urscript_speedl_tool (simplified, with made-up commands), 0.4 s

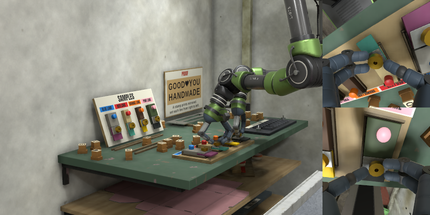R 302 398 1794, 2 100 6, 33 -7 94, 23, tips 0 -21 128, 12 19 130, -12 20 130. L 198 397 1644, 5 100 2, -94 6 -34, 22, tips 0 20 127, 12 -20 131, -12 -18 130. Base. Camera 435, 0 16 99, 100 1 0

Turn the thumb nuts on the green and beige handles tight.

right: speedl(in_tool([0.000, 0.001, 0.003, 0.01, 0.08, -1.58]), a=5)
right: rq_move(223)
right: set_thumb([0.000, 0.010, 0.003])
right: set_index([0.000, -0.010, 0.003])
right: set_middle([0.000, -0.010, 0.003])
left: speedl(in_tool([0.000, -0.001, 0.002, 0.00, -0.09, -1.59]), a=5)
left: rq_move(219)
left: set_thumb([0.000, -0.006, 0.005])
left: set_index([0.000, 0.013, 0.000])
left: set_middle([0.000, 0.000, 0.000])
set_base([0.000, 0.000, 0.000])
